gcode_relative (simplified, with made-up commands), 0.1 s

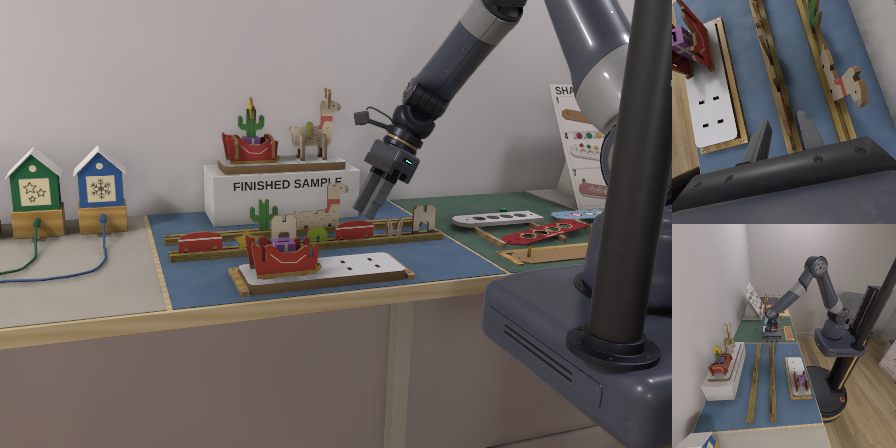R 518 195 68, 0 49 -87, 100 0 0, 39. Base. Camera -539 629 371, 90 -32 -28, -33 -94 3

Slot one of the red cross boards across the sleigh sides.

G91 G1 X0.8 Y4.5 Z-8.2
